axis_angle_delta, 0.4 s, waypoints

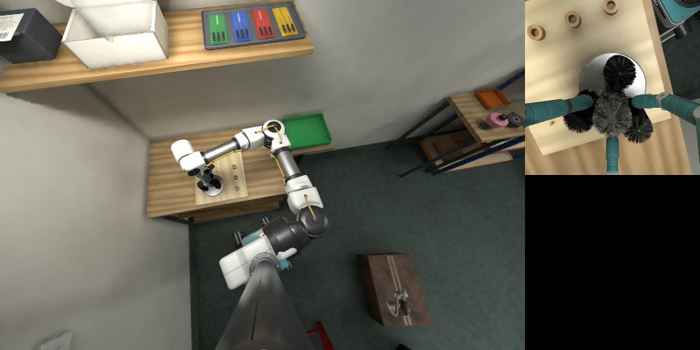R 489 93 965, 0 0 -100, -42 91 0, 52, tips 0 -33 199, 28 16 199, -28 16 199. Base. Camera 52 -30 1866, 32 -17 -93, -46 -89 0

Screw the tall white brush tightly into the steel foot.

position: 0.0 0.0 0.0; gripper: 2.8; thumb: 0.0 1.3 -0.3; index: -1.6 -0.9 -0.4; middle: 1.6 -0.9 -0.4
base: 0.0 0.0 0.0
